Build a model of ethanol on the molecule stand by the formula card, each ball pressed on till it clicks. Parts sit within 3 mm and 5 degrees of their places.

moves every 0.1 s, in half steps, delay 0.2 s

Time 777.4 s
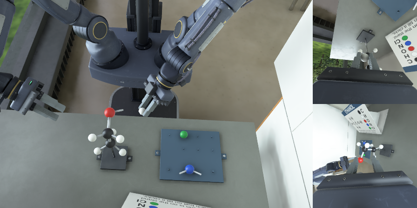C558 R433681352580555478441579482041e397621437 L492708371446573459544483412024e572614432

L472486499478508527500e497510470
L476490498481508524500
L484494499486506518500
L492496499490502510500
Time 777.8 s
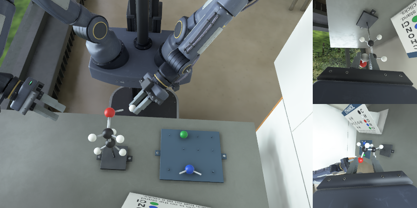C558 R433681352580555478441579482041e397621437 L485704370430553452542477412024e572616426

hold
L500498503498500501500
L501498502
hold
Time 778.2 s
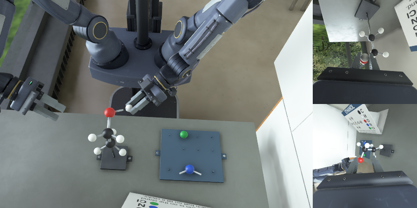C558 R433681352580555478441579482041e397621437 L483703370426546450542474413024e572617424

hold
L494500499
L488500494500502500500
L485498494
L484494495
